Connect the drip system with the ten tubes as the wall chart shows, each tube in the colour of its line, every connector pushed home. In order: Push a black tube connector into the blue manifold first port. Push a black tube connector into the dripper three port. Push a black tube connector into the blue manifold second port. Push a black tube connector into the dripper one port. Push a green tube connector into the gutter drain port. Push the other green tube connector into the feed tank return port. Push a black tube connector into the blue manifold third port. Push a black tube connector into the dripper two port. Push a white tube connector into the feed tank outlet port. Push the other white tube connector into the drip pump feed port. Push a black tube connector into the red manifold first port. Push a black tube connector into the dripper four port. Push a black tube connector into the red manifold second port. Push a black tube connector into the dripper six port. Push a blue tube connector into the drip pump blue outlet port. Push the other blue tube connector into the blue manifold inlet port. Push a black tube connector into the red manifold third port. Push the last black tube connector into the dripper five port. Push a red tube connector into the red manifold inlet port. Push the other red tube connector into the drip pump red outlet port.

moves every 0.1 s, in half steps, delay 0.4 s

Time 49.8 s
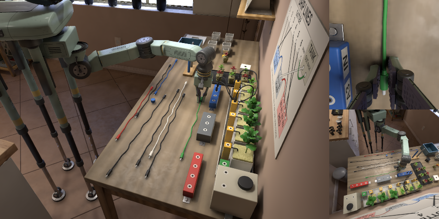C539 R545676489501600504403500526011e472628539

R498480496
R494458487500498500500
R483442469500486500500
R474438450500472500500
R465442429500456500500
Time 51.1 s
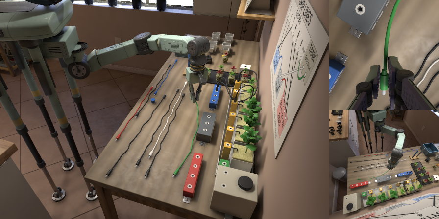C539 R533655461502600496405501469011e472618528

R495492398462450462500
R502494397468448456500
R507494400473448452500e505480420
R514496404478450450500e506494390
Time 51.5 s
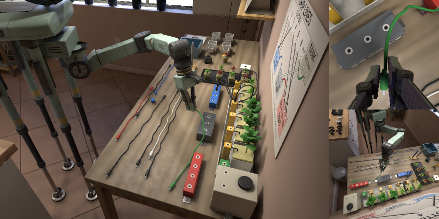C539 R528651439528592472427501432011e471618534

R522498406481450450500
R533498408485450445500
R538498411490454441500
R543500414496462442500
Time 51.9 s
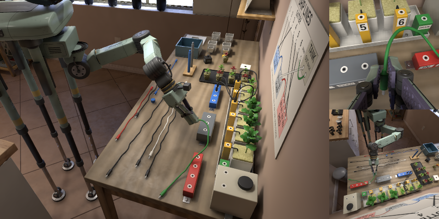C539 R528650417565570471458500409011e471615523

R547502419501472447500e442548344
R548502429501484459500e436538368
R549500439500494472500e438542395
R545502454502500485500
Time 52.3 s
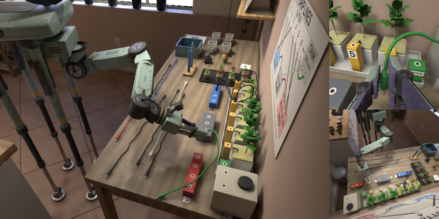C539 R534649397593536494494499400011e469619490

R537504468
R522504485
R507502495
hold
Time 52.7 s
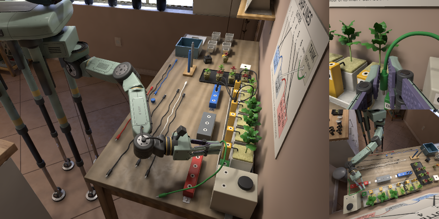C539 R545650381599508509509497400011e456629460

hold
hold
R502500501
hold
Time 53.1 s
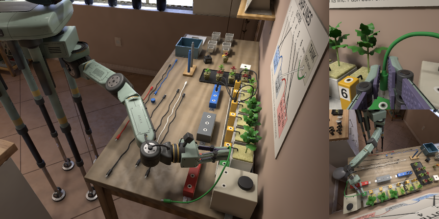C539 R549650376600505508508498400011e451635453

R502508501
R503518499
R503524499
R502524501
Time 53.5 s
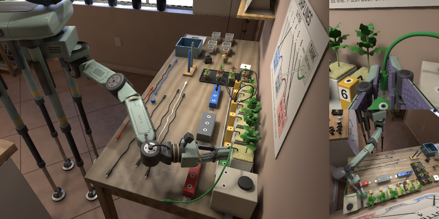C539 R550650377600505508508498400011e451635453

R500520500
R500516500
R498514499
R500514500
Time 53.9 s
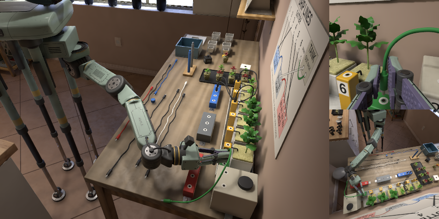C539 R550654377600505508508498400011e450637453

R500520500
R500522500
R500526500
R500532500
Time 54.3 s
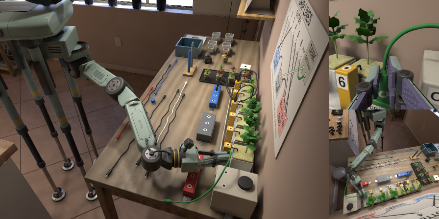C539 R550657377600504507508498400011e450639452

R500532500
hold
hold
hold
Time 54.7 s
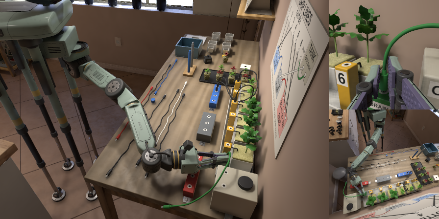C539 R550659377600503508508498400011e450641452

hold
hold
hold
hold
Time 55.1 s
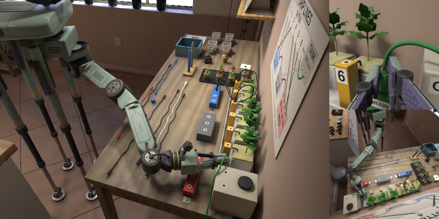C539 R550659377600502507508498400011e450642452

hold
hold
hold
hold
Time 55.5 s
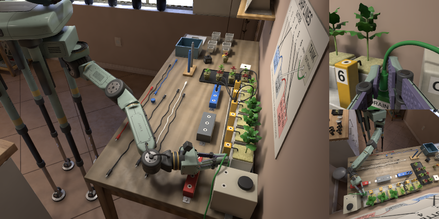C539 R550659377600502507508498400011e450642452

hold
hold
hold
R502512501
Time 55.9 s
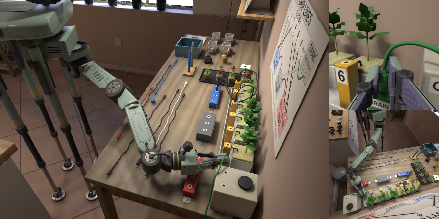C539 R550659377600502507508498400011e450642452

R502504501500500507510
R502502501
hold
R500496500
R497496501
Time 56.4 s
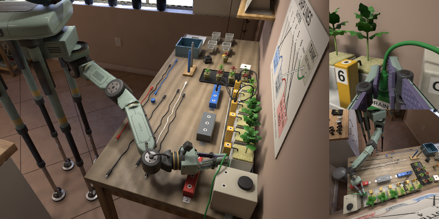C539 R550659377600502507508498400011e450641452

R486496501
R469492501
R452486502
R440480504500502500500
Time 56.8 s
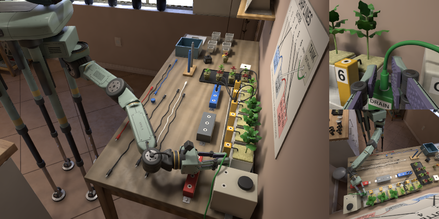C539 R550659377600505507508498400021e450641452

R425476494499512509500
R415478476501528519505
R417488443504548530500
R435504414507560536500e518454549
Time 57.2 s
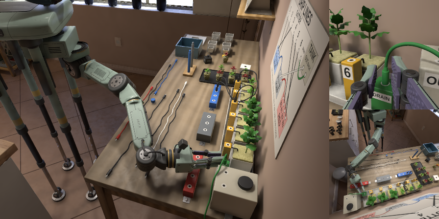C539 R545658377600505507507498400021e453635456

R451522405512566539500
R468538412516564537500
R489548427512550528500
R505554436509536517500
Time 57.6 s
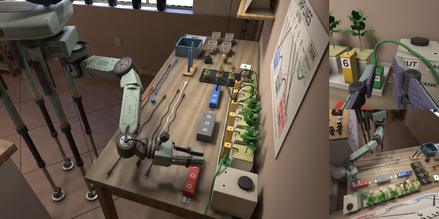C539 R527654371597518486486499401026e459622467

R515550453505518507500
R517538471
R511522485
hold
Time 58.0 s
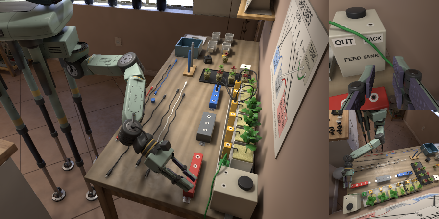C539 R519660353576543451446499416026e462622471

R500502500500502500500
hold
hold
R514508492500508500496
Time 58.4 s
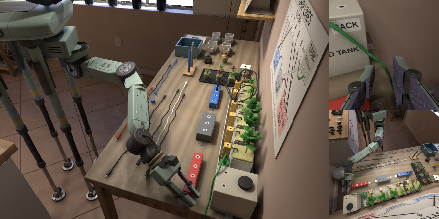C539 R522669346571547447440499420026e460628466

R527514486500514500500
R532518484499516502500
R528514484497516501500
R523512488498510499500
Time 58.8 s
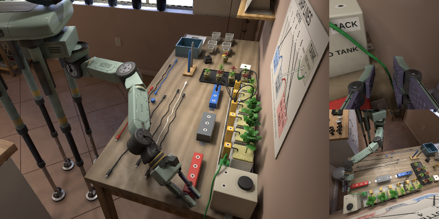C539 R522669346570547446440499420026e460629466

R518510492500504500478
R511508497
hold
hold
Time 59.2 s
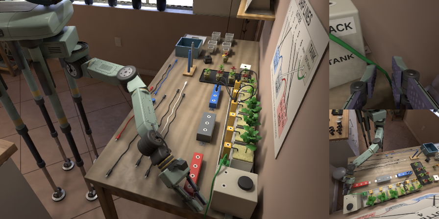C539 R528672342564547439431498427022e460633465

hold
hold
hold
hold
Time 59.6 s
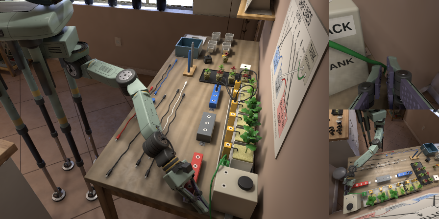C539 R531674341562547438430498429003e459636463

hold
hold
hold
hold
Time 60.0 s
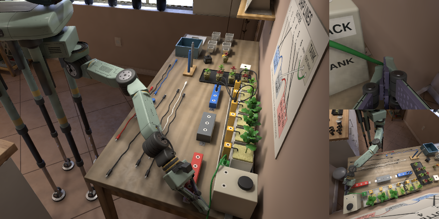C539 R531673341562547438430498429000e459635463

hold
hold
hold
hold
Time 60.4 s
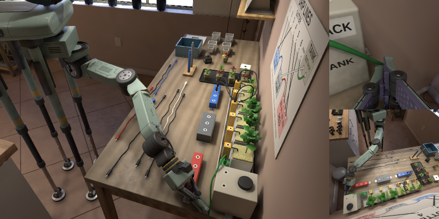C539 R531673341562547438430498429000e459635463

hold
hold
hold
hold
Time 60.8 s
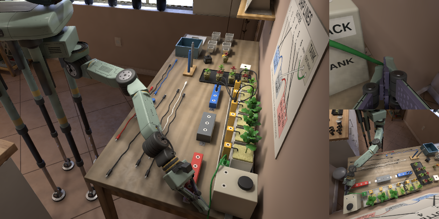C539 R531673341562547438430498429000e459635463

R499500497500498500532
R499500495
R496500495
R496500495
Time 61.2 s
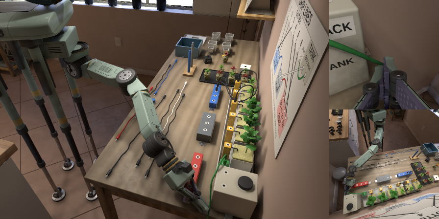C539 R531673341562547438430498429000e459635463

hold
hold
hold
hold
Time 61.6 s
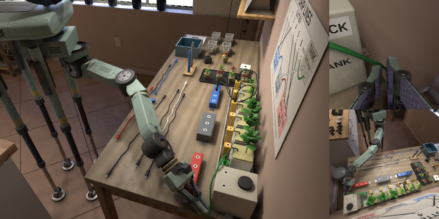C539 R530673340563547438431498428011e458636462

hold
hold
hold
hold
